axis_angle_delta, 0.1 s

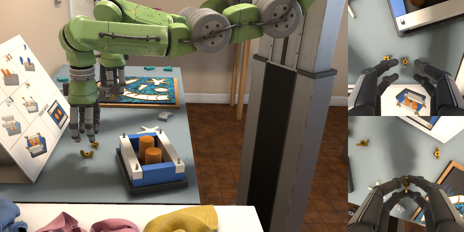R 470 -193 103, 0 0 -100, -6 -100 0, 0, tips 18 -5 146, 18 9 145, -18 5 145, -18 -4 145. L 617 -18 75, 0 1 -100, 52 86 1, 33, tips 18 25 147, 18 -25 147, -18 -25 146, -18 25 147. Base. Camera 874 805 500, -49 -77 -40, -85 52 3

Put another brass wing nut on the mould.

right position: 0.0 0.0 0.0; thumb: -0.1 2.6 -1.7; index: 0.4 -3.9 -2.9; middle: 0.0 -3.6 -2.6; ring: 0.0 3.5 -2.7
left position: 0.2 -0.4 -0.6; rotation: -0.24 0.08 -0.97 3.4; gripper: 3.3; thumb: 0.0 0.0 0.0; index: 0.0 0.0 0.0; middle: 0.0 0.0 0.0; ring: 0.0 0.0 0.0
base: 0.0 0.0 0.0
